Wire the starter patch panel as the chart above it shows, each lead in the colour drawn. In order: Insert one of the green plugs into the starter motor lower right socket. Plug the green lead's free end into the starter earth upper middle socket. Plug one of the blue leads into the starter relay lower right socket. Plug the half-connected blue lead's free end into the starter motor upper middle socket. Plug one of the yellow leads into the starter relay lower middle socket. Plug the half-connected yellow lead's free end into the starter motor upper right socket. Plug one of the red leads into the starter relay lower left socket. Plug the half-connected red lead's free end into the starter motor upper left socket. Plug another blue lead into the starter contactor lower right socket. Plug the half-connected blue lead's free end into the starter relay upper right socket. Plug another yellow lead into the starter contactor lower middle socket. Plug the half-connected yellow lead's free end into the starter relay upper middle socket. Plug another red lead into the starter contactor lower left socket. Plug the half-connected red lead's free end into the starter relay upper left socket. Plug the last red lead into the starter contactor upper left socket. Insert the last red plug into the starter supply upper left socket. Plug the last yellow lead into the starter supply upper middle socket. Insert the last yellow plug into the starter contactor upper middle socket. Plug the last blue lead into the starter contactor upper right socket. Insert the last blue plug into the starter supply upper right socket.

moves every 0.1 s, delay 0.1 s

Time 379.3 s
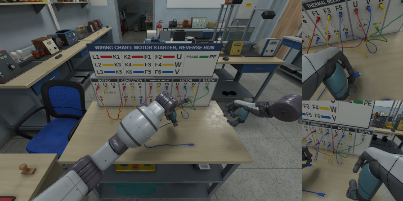C538 R597629367457590504509500600013t524535633i526582636m509554592e666551239 L527654384536591481530470410000t524457633i527431636m509444579e430632301 E500538

L470484514489479497500e479472522
L470483514489479496500e484479515
L471483515490479495500e493488508
L472485514490479495500e498496503
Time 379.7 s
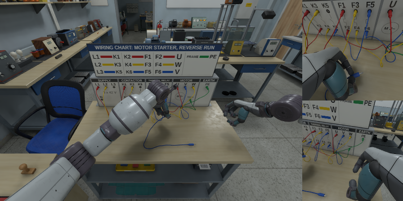C538 R598629367457590504509500600013t524535633i526582636m509554592e666551239 L515647390547586481554455429000t524457633i527432636m509444579e423624307 E500538

L472487515491479494500t503485492i503515491e499498502
L472488517492480494500t503487494i503512493m500500499
L471490519492480493500t503488494e495496502
L472491519493479492500t502491496i500509495e487491504
